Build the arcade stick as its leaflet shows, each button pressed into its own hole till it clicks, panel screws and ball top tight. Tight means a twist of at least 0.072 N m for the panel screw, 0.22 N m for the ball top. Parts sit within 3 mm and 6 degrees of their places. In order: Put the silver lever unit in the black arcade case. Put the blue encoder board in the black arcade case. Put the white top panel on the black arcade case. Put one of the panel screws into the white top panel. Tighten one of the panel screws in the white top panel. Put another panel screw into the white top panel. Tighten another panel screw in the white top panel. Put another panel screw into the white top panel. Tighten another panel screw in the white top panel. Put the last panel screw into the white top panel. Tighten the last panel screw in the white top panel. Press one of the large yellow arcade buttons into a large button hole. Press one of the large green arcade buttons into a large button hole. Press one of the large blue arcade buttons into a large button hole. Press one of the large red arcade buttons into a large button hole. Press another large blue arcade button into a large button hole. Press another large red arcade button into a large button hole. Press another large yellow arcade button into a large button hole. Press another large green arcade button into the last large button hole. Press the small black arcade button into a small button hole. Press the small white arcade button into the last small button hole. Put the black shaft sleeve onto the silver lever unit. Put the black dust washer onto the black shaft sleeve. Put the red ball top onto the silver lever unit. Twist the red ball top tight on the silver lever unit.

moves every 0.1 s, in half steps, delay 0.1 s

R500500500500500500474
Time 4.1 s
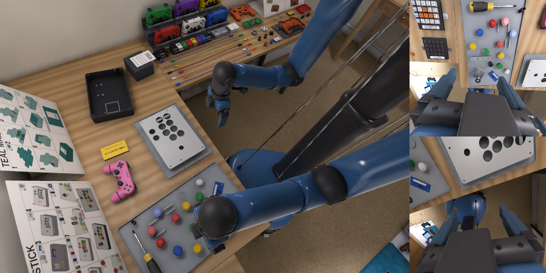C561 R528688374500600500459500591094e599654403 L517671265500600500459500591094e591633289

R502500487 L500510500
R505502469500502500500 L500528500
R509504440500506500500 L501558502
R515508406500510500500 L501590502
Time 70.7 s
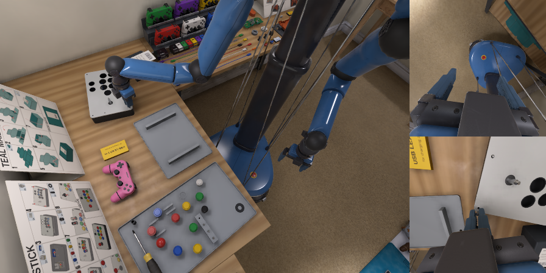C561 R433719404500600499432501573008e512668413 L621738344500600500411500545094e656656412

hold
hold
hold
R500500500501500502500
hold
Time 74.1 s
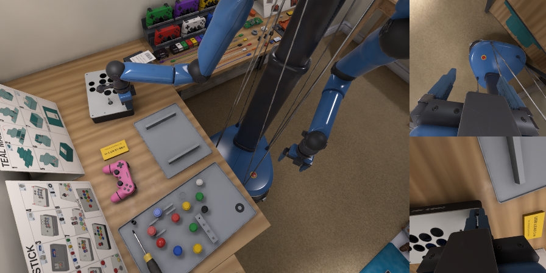C561 R432724404500600500535500406008e511668413 L621738344500600500411500545094e656656412

hold
hold
R500498500
hold
hold
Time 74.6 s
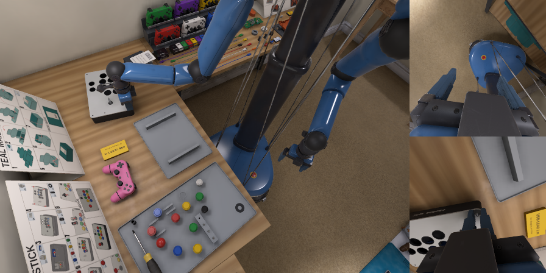C561 R432724404500600500532500405015e511668413 L621738344500600500411500545094e656656412

hold
R500500500500484500500
R500500500500464500500
R500500500500434500500
R501500502500408500500
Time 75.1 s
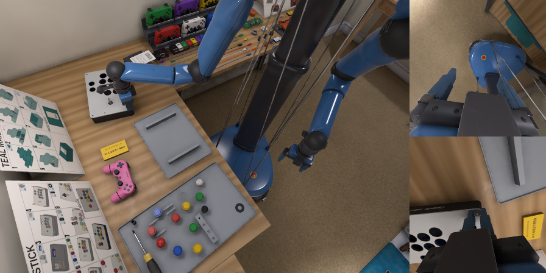C561 R432724404500600500544500410015e511668413 L621738344500600500411500545094e656656412

R501500502500396500500
R500500500500394500500
R500500500500394500500
R500500500500394500500
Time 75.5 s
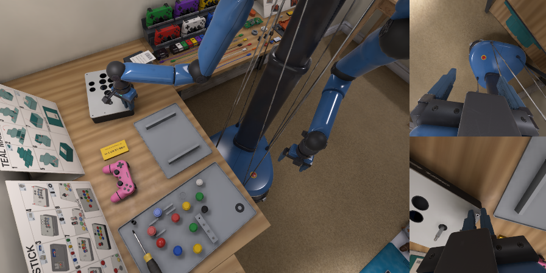C561 R432724404500600500593500464015e512668413 L621738344500600500411500545094e656656412

R500498500500392500500
R500498500500394500500
R500500500502394499500
R500500500502394499500
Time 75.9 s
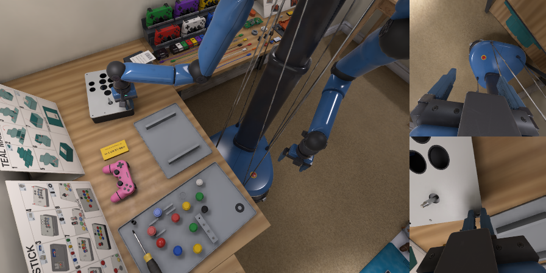C561 R432724404500600500590500543015e512668413 L621738344500600500411500545094e656656412

R500500500499394498500
R500500500499392498500
R498500501500392500500
R500498500500394500500
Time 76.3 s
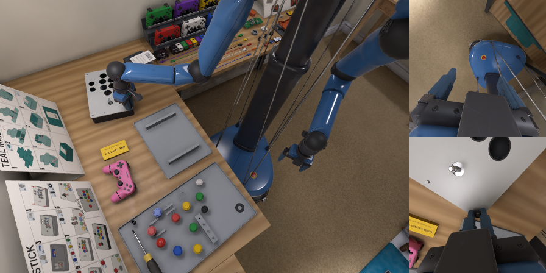C561 R432724404500600500530500595015e512668413 L621738344500600500411500545094e656656412

R500498500500394500500
R500500500500392500500
R500500500500394500500
R500500500500394500500
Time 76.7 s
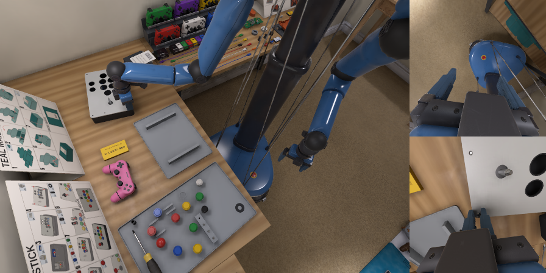C561 R432724404500600500451500587015e512668413 L621738344500600500411500545094e656656412

R500500500500392500500
R500500500500394500500
R500500500500394500500
R500498500500394500500
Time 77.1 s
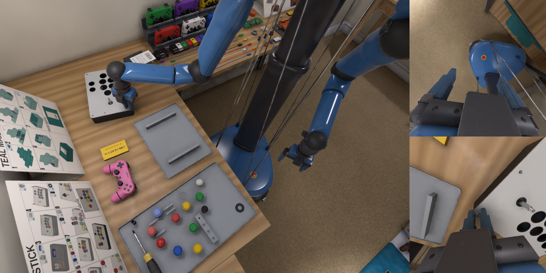C561 R432724404500600500403500524015e512668413 L621738344500600500411500545094e656656412

R500498500500394500500
R500500500500394500500
R500500500500392500500
R500500500500392500500
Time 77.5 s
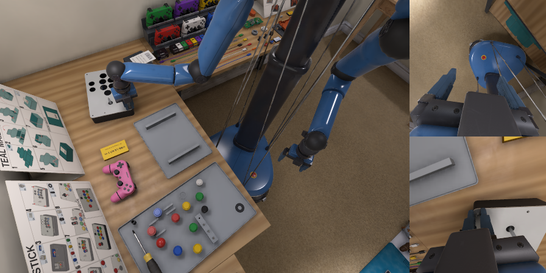C561 R432724404500600500416500446015e512668413 L621738344500600500411500545094e656656412

R502500499500394500500
R502500499500402500485
R501498502500442500500
R500498500500494500500
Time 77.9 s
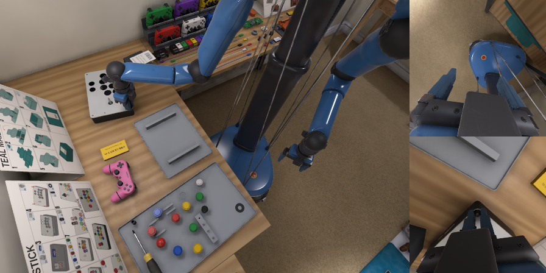C561 R432724404500600500480500402015e512668413 L621738344500600500411500545094e656656412

R500500500500548500500
R500500500500588500500
R500500500498604501500
R500500500498608501500
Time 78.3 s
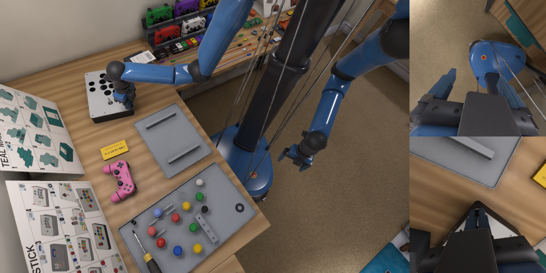C561 R432724404500600500453500412008e512668413 L621738344500600500411500545094e656656412

R500500500500608500500
R500500500500608500500
R500500500500608500500
R500500500500608500500
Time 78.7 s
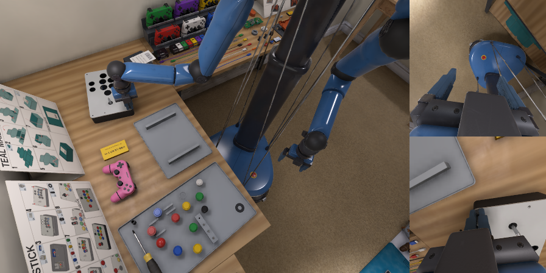C561 R432724404499600499403499474008e512668413 L621738344500600500411500545094e656656412

R500500500500608500500
R500500500499608498500
R500500500499608498500
R500500500500608500500
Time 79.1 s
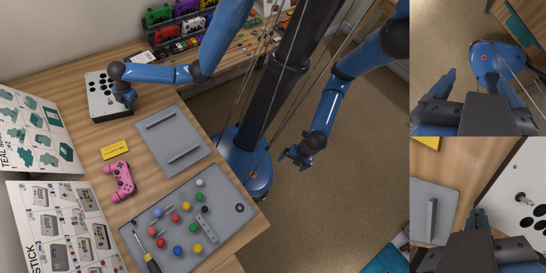C561 R432724404499600500416499554008e512668413 L621738344500600500411500545094e656656412

R503500500500608500500
R503500500500608500500
R503500500500608500500
R502500499499608498500
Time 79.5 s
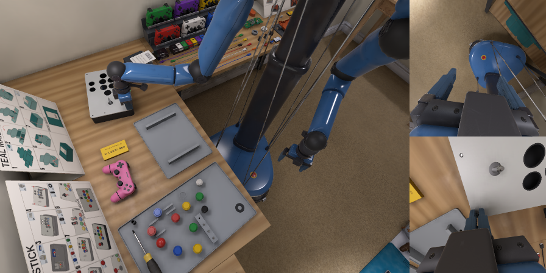C561 R432724404499600501482499598008e512668413 L621738344500600500411500545094e656656412

R502500499499608498500
R502500499500608500500
R502500499500608500500
R502500499500608500500
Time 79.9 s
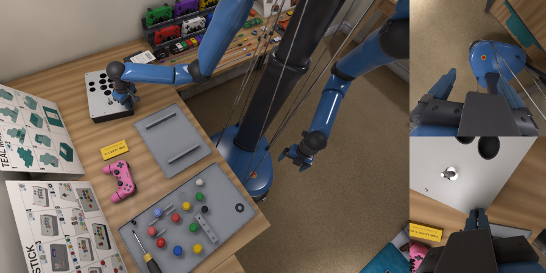C561 R432724404500600501560499580008e512668413 L621738344500600500411500545094e656656412

R502500499500608500500
R502500499500608500500
R502500499500608500500
R502498499498608501500
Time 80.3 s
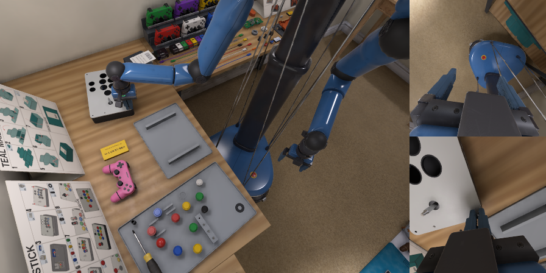C561 R432724404500600501600499509008e511668413 L621738344500600500411500545094e656656412

R502498499498608501500
R500498497500608500500
R500498497500608500500
R500498497500600500510
